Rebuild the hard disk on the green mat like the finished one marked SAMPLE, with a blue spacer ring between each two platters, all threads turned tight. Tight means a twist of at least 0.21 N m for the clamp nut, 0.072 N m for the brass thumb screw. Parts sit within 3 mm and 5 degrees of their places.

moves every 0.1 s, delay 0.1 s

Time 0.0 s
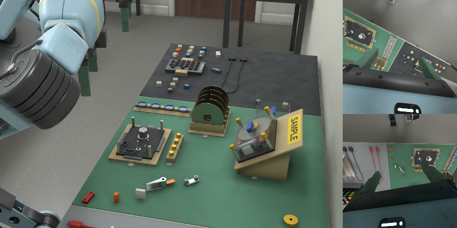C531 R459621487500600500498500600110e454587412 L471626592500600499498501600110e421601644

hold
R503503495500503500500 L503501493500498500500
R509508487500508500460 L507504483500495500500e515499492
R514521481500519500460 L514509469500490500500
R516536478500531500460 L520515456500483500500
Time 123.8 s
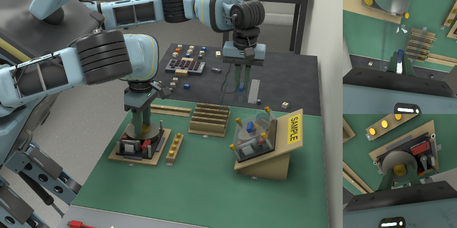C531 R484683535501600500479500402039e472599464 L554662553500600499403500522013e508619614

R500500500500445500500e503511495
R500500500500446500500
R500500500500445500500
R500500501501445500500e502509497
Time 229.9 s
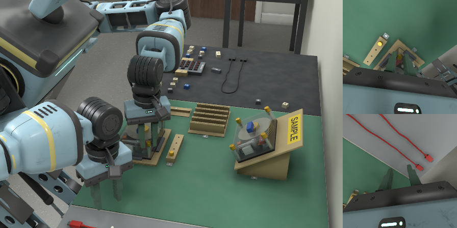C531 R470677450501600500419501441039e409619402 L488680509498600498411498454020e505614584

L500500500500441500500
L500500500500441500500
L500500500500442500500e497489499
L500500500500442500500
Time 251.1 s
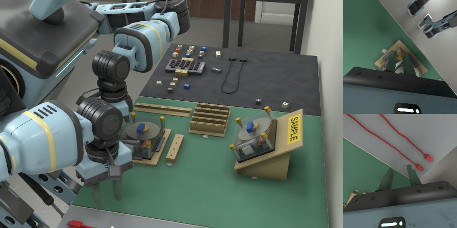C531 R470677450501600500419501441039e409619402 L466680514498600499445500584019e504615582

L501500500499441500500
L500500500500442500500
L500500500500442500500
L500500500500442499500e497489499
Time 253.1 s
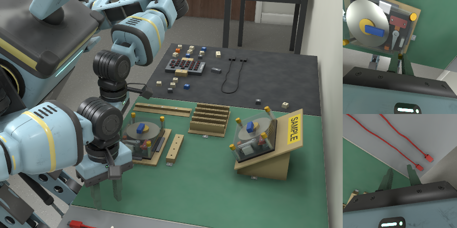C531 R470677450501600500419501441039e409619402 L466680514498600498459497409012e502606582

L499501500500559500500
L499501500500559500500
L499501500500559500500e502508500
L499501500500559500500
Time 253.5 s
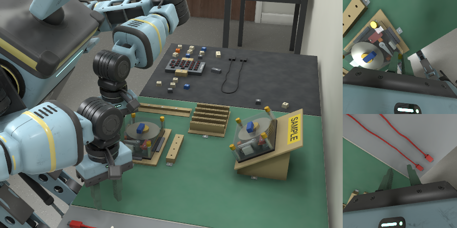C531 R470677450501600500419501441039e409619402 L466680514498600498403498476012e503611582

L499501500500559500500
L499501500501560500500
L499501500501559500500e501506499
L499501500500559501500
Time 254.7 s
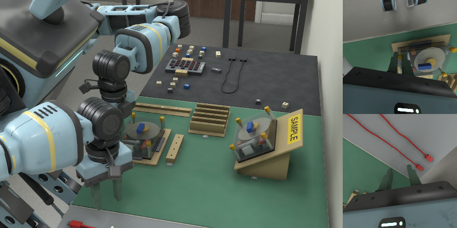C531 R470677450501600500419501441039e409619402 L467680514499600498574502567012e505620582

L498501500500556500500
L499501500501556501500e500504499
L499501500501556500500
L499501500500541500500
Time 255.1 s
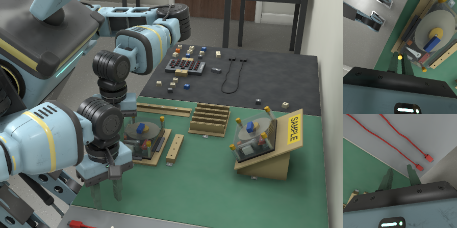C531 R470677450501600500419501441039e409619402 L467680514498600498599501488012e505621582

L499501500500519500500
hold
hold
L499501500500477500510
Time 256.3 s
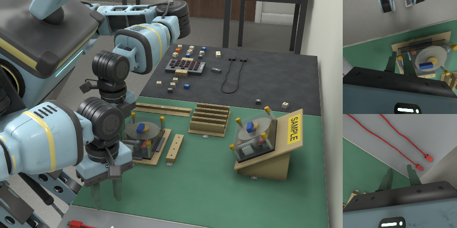C531 R470677450501600500419501441039e409619402 L466680514498600499546502589020e505618582

L500499500500445500500e500493501
L500499500500446500500
L500500500500446500500
L500501500499445500500
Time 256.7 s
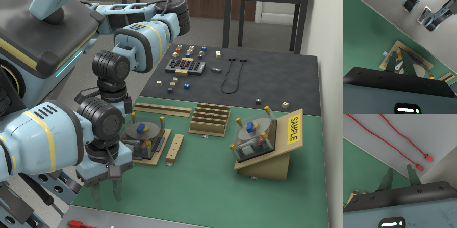C531 R470677450501600500419501441039e409619402 L466680514498600499465500594020e504616582

L501500500499445500500e499491502
L501499500500445500500
L500500500500445500500
L500501500500445500500
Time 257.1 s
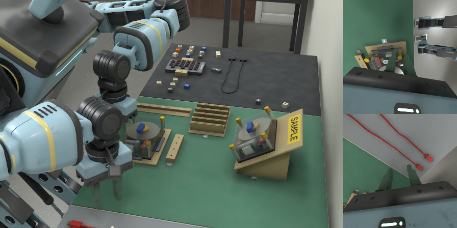C531 R470677450501600500419501441039e409619402 L466680514498600498407499537020e504613582

L500500500500445500500
L500499500500446500500e497490499
L500500500500446500500
L500500500500445500500
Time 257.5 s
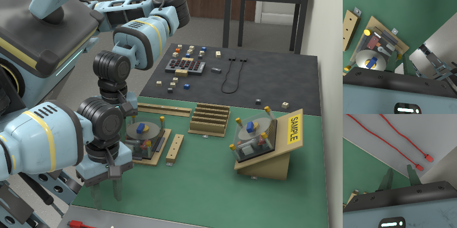C531 R470677450501600500419501441039e409619402 L466680514498600498410497456020e503609582

L500500500500445500500
L500500500500445500500e496487499
L500500500500446500500
L500499500500445500500
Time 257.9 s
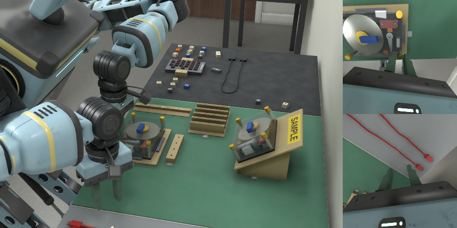C531 R470677450501600500419501441039e409619402 L466680514498600498472497404020e502604582

L500500500500445500500
L500500500500446500500
L500500500500453500481
L500500500500493500500
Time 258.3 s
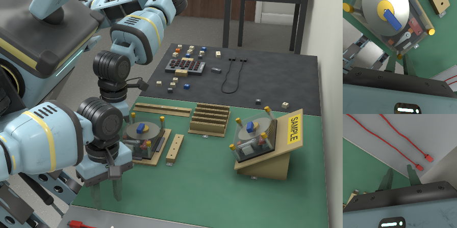C531 R470677450501600500419501441039e409619402 L466680514498600498551499414019e500600581

L500500500500536500500e502506500
L500500500500555500500
L500500500500559500500
L500500500500560500500
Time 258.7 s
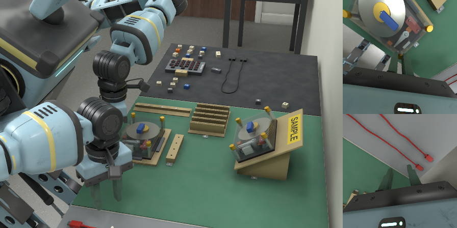C531 R470677450501600500419501441039e409619402 L466680514498600498503498400012e501604582

L500500500500560500500
L500500500500558500500e502507500
L500500500500558500500
L499500500500559500500
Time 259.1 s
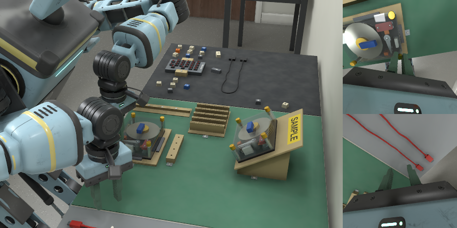C531 R470677450501600500419501441039e409619402 L466680514498600498423497436012e503609582

L499500500500559500500
L499500499500559500500
L499500499500559500500e501507499
L499500499500558500500
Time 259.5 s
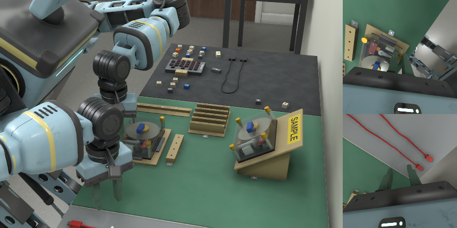C531 R470677450501600500419501441039e409619402 L466680514498600498402499520012e504613582

L499500499500559500500
L499500500500559501500
L499500500500559501500e501506500
L498500500501559500500
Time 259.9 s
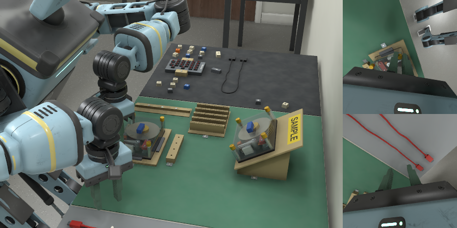C531 R470677450501600500419501441039e409619402 L467680514498600498454501589012e505616583

L498500500501559500500
L498500500500558501500e500504499
L498500500500557501500
L498500500500556501500
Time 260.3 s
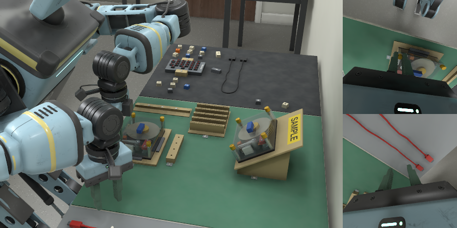C531 R470677450501600500419501441039e409619402 L467680514499600498540502592012e505618582

L498500500501556500500
L498500500501556500500
L498500500501556501500e500502499
L498500500500556501500
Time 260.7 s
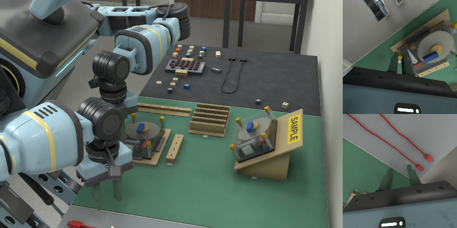C531 R470677450501600500419501441039e409619402 L467680514499600498595502530012e505621582

L499500500500556500500
L499500500500541500500
L499500500500518500500
hold
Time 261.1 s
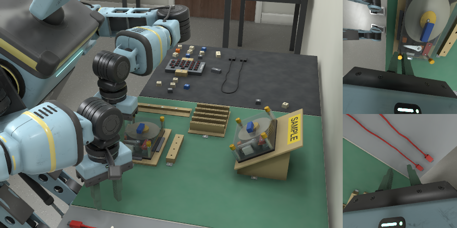C531 R470677450501600500419501441039e409619402 L467680514499600498593501464012e505622582

hold
L499500500500477500510
L499500500500453500508
L500500500500444500500e499495499
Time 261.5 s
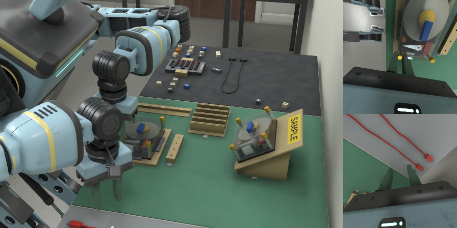C531 R470677450501600500419501441039e409619402 L466680514499600498599501485020e505622582

L500500500500443500500
L500500500500444500500
L500500500500444500500e499492500
L500500500500444500500
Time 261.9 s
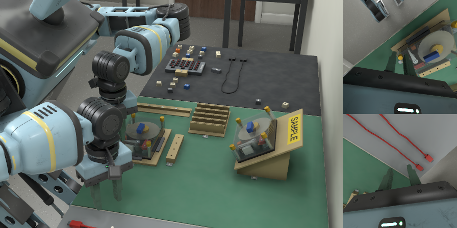C531 R470677450501600500419501441039e409619402 L466680514498600499576502565020e505619582

L500500500499444500500
L500501500499443500500
L501500500500442500500
L500500500500441500500e499493499
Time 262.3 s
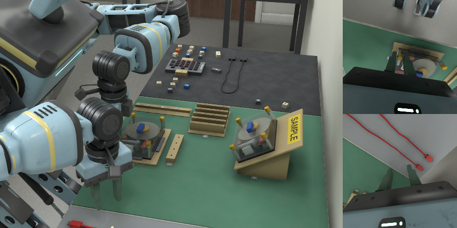C531 R470677450501600500419501441039e409619402 L466680514498600498500502600020e505618582

L500500500500441500500
L500500500500441500500
L500499500500441500500e498490500
L500499500500442500500
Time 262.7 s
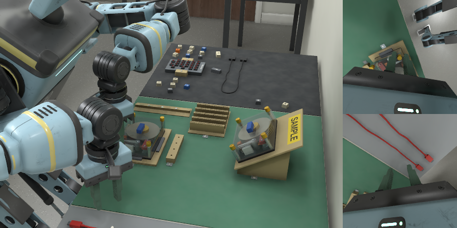C531 R470677450501600500419501441039e409619402 L466680514498600498422499562020e504614582

L500500500500442500500
L500500500500441500500
L500500500500441500500
L500500500500442499500
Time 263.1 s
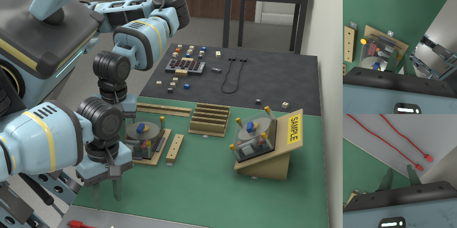C531 R470677450501600500419501441039e409619402 L466680514498600498403497478020e503611582

L500500500500441500500e496488498
L500500500500441500500
L501500500500442500500
L501500501500441500500
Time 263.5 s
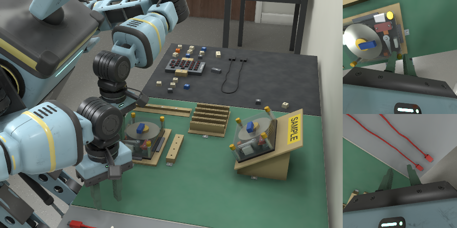C531 R470677450501600500419501441039e409619402 L466680514498600498456498410020e502606582

L500499500500441500500
L500500500500441500500
L500500500500441500481e494484499
L500500500500472500500
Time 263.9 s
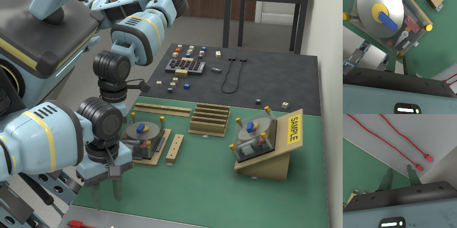C531 R470677450501600500419501441039e409619402 L466680514498600498543499410020e500601581

L500500500500520500500
L500501500500550500500
L499501500500559500500
L499501500500560500500
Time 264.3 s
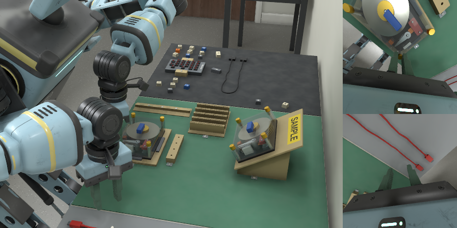C531 R470677450501600500419501441039e409619402 L466680514498600498512498401012e501604582

L499501500500560500500
L499501500500560500500e503509501
L499501500500560500500
L499501500500559500500
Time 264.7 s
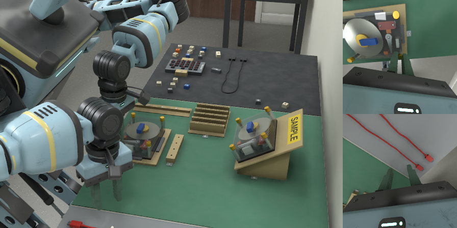C531 R470677450501600500419501441039e409619402 L466680514498600498429497429012e503609582

L499501500500559500500
L499501500501559500500e502507500
L499501500501560500500
L499501500500559501500
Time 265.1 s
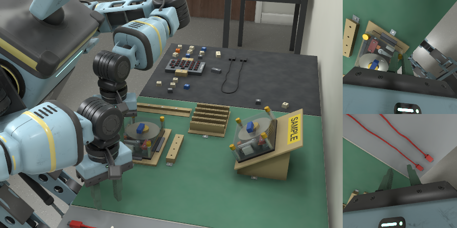C531 R470677450501600500419501441039e409619402 L466680514499600498401499511012e504613582

L499501500500558501500
L499501500500559500500e501505500
L499501500500560500500
L499501500500560500500
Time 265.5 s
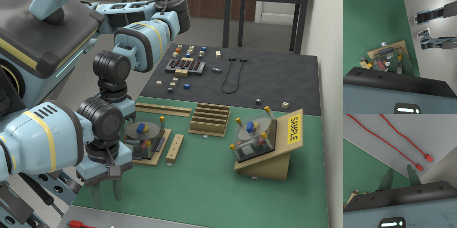C531 R470677450501600500419501441039e409619402 L466680514499600498446501584012e505616582

L499501500501559501500
L499501500501558500500
L499501500500557500500e500503499
L499501500500557501500
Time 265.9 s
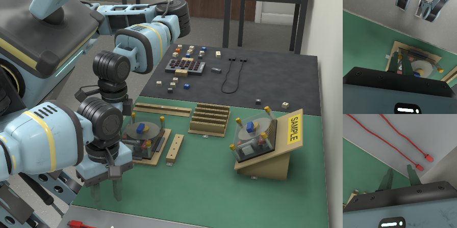C531 R470677450501600500419501441039e409619402 L467680514499600498532502595012e505618582

L499501500500556501500
L499501500500556500500
L499501500500556500500
L499501500501556500500e500502499
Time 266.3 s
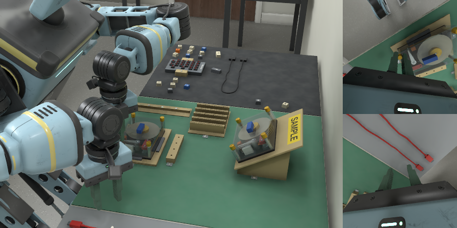C531 R470677450501600500419501441039e409619402 L467680514499600498592502538012e505621583

L499501500501556500500
L499501500500549500500
L499501500500528500500
hold
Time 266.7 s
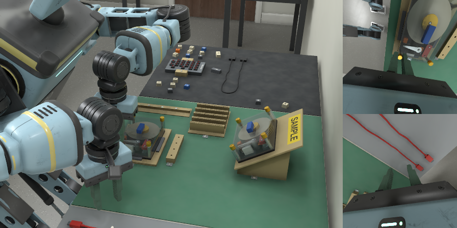C531 R470677450501600500419501441039e409619402 L467680514499600498594501465012e505622582

hold
L500500500500500500500
hold
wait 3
L499500500500475500510
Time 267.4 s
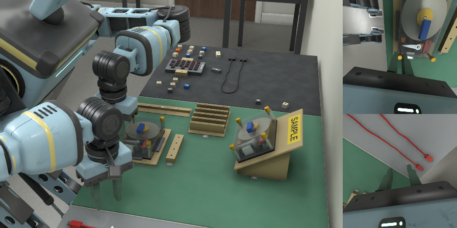C531 R470677450501600500419501441039e409619402 L467680514499600498592500462012e505622582

L499501500500451500508
L499501500500443500500
L500500500499443500500
L500500500499443500500e500493502
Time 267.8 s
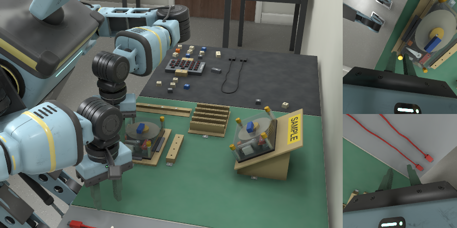C531 R470677450501600500419501441039e409619402 L466680514499600499595502530020e505622582

L500500500500443500500
L500500500500443500500
L500500500500442500500
L500500500500442500500
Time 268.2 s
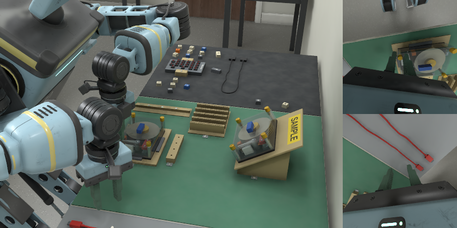C531 R470677450501600500419501441039e409619402 L466680514499600499538502592020e505619582

L500500500500443500500e499492500
L500500500499443500500
L500500500499443500500
L500500500500443500500
